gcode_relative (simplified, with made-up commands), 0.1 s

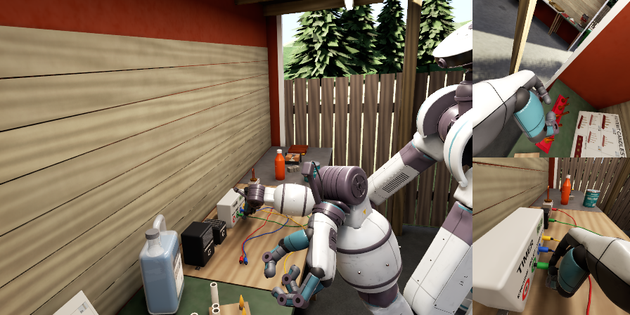R 845 -387 836, 46 -8 -88, -16 -99 0, 0, tips 23 45 133, 28 66 136, 9 55 82. L 485 544 1198, 78 31 -54, 54 -77 34, 10, tips 24 -37 133, 26 -80 135, 9 -54 92. Base. Camera 354 1034 1599, 33 -90 -28, -94 -32 -7

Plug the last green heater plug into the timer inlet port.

T1 G91 G1 X0.3 Y0.6 Z-0.2
T2 G91 G1 X0.0 Y0.0 Z0.0 A0.0 B0.0 C0.0 S10.3
